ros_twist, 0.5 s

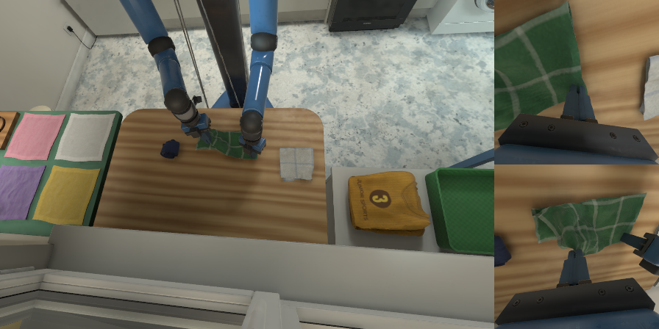R 455 -5 245, 13 17 -98, -15 98 15, 2. L 478 170 153, 12 -6 -99, 42 91 0, 4. Base. Camera 812 276 1028, -31 -14 -94, -8 99 -12

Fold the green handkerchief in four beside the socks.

right_twist: {linear: {x: -0.004, y: 0.008, z: 0.019}, angular: {x: 0.02, y: -0.02, z: 0.02}}
right_gripper: {position: 0.001}
left_twist: {linear: {x: 0.000, y: 0.000, z: 0.000}, angular: {x: 0.00, y: 0.00, z: 0.00}}
left_gripper: {position: 0.007}
cmd_vel: {linear: {x: 0.000, y: 0.000}, angular: {z: 0.000}}
